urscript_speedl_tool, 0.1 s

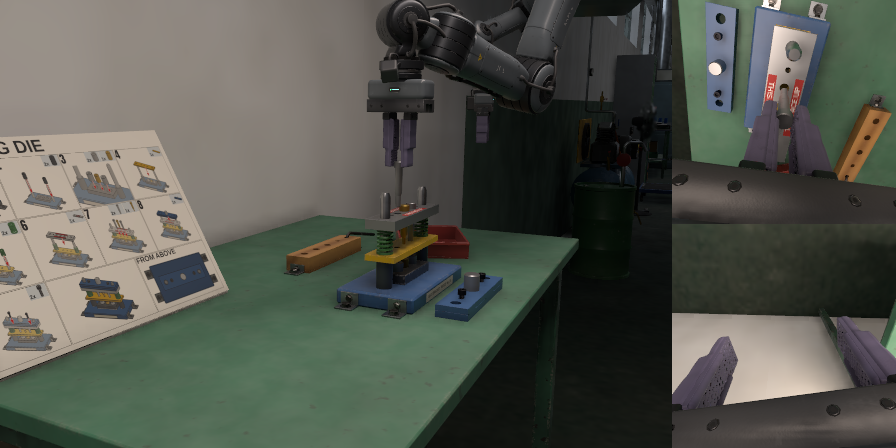R 415 93 1868, 0 100 0, -27 0 -96, 94. L 101 85 1043, -1 100 -1, -89 0 46, 16. Base. Camera 1160, 0 18 98, 100 0 0

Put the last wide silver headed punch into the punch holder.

speedl(in_tool([0.000, 0.000, 0.000, 0.00, 0.00, 0.00]), a=5) # right
rq_move(0) # right
speedl(in_tool([0.002, 0.003, 0.041, 0.02, -0.06, 0.00]), a=5) # left
rq_move(255) # left
set_base([0.000, 0.000, 0.00])
